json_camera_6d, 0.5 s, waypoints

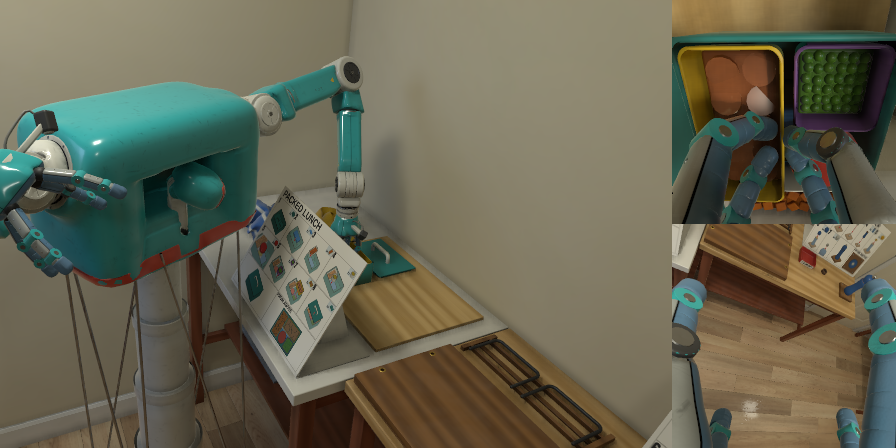R -307 9 689, 71 57 41, 9 50 -86, 126, tips 0 -73 123, 72 0 123, 0 72 123, -72 0 123. L 21 85 1594, -7 88 46, -29 43 -86, 8, tips 0 6 123, 15 0 123, 0 -16 123, -9 0 123. Base. Camera 879, 9 -89 -46
{"right": {"position": [-0.307, 0.009, 0.689], "rotation": [0.696, -0.649, -0.307, 0.091, 0.504, -0.859], "gripper": 0.126, "thumb": [0.000, -0.073, 0.123], "index": [0.072, 0.000, 0.123], "middle": [0.000, 0.072, 0.123], "ring": [-0.072, 0.000, 0.123]}, "left": {"position": [0.021, 0.085, 1.594], "rotation": [0.955, 0.194, -0.223, -0.287, 0.428, -0.857], "gripper": 0.008, "thumb": [0.000, 0.006, 0.123], "index": [0.015, 0.000, 0.123], "middle": [0.000, -0.016, 0.123], "ring": [-0.009, 0.000, 0.123]}, "base": [0.000, 0.000, 0.000]}

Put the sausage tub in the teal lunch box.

{"right": {"position": [-0.306, 0.009, 0.689], "rotation": [0.697, -0.648, -0.306, 0.091, 0.504, -0.859], "gripper": 0.126, "thumb": [0.000, -0.073, 0.123], "index": [0.072, 0.000, 0.123], "middle": [0.000, 0.072, 0.123], "ring": [-0.072, 0.000, 0.123]}, "left": {"position": [0.021, 0.082, 1.592], "rotation": [0.955, 0.195, -0.223, -0.288, 0.428, -0.857], "gripper": 0.019, "thumb": [0.000, 0.017, 0.125], "index": [0.014, 0.000, 0.122], "middle": [0.000, -0.015, 0.123], "ring": [-0.008, 0.000, 0.123]}, "base": [0.000, 0.000, 0.000]}
